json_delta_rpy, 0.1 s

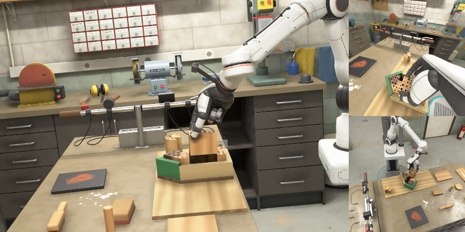R 620 213 180, 46 8 -88, 17 -99 0, 32, tips 21 30 176, 22 103 178, 9 64 90, -14 60 80, -31 60 72. Base. Camera 432 1725 584, 16 -96 -22, -99 -14 -9

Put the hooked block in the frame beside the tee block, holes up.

{"arm": {"position": {"x": 1.2, "y": -4.1, "z": -1.7}, "rotation": {"roll": 0.0, "pitch": 0.0, "yaw": -0.1}, "grip": 0.13}}
